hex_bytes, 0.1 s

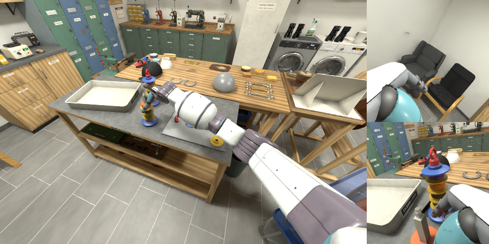R -230 519 695, -64 77 4, 5 0 100, 82, tips 21 -12 152, 21 127 154, 9 54 93. L -508 69 320, -52 52 68, 80 0 61, 119, tips 21 13 152, 30 -130 154, 6 -130 154. Base. Head -2 45. Camera 688, 0 70 71, 100 0 0

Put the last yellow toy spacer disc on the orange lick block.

7F180575780080080070F8018288038017EC7FE800800800800800800800800800000800800800800800800800800800800800800800800
